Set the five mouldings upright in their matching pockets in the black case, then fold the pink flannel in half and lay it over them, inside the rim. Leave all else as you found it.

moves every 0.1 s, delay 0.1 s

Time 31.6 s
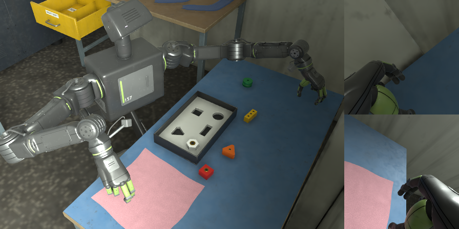C545 R455713381500600500559500419057t515511624i524582625m506583625r490540566l478539559e370693410 L643726504500600500422500562061t515491625i524415625m506415625r490460566l479461560e571705566

R476502474499503500500
R484501483
R492500492
hold
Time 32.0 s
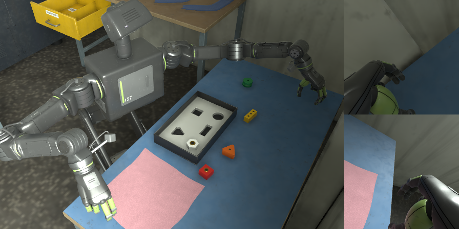C545 R445714369500600500556500417057t515511624i524582625m506583625r490540566l478539559e364695413 L643726504500600500422500562061t515491625i524415625m506415625r490460566l479461560e571705566

hold
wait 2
L499498501
L498497501
R500500501
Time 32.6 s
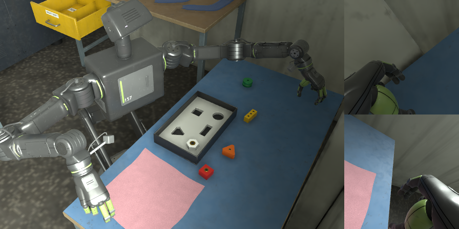C545 R444714369500600500556500417057t515511624i524582625m506583625r490540566l478539559e364695414 L643726504500600500422500562061t515491625i524415625m506415625r490460566l479461560e571705566

hold
hold
hold
B498497503
B492489512
